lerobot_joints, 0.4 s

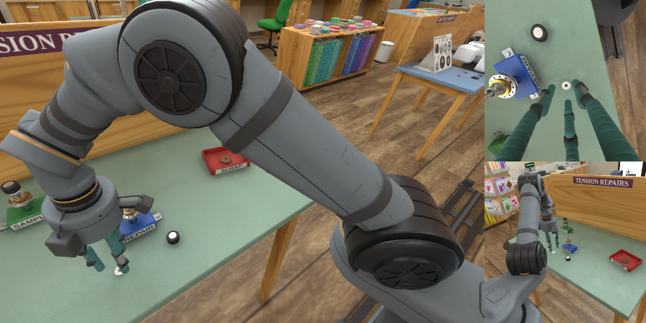R joints -14 -29 48 84 -15 56 -83, 530 336 908, 0 1 -100, -93 -36 0, 43. Torso joints 789. Base. Camera 200 292 1400, 58 -49 -65, -59 -80 7
{"j1.pos": -14.3, "j2.pos": -28.6, "j3.pos": 48.1, "j4.pos": 83.6, "j5.pos": -14.5, "j6.pos": 56.3, "j7.pos": -83.3, "grip.pos": 33, "t1.pos": 789.2, "forward.pos": 0.0, "left.pos": 0.0, "turn_left.pos": 0.0}

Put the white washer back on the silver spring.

{"j1.pos": -14.0, "j2.pos": -28.9, "j3.pos": 49.1, "j4.pos": 84.0, "j5.pos": -13.8, "j6.pos": 54.4, "j7.pos": -82.8, "grip.pos": 33, "t1.pos": 789.1, "forward.pos": 0.0, "left.pos": 0.0, "turn_left.pos": 0.0}
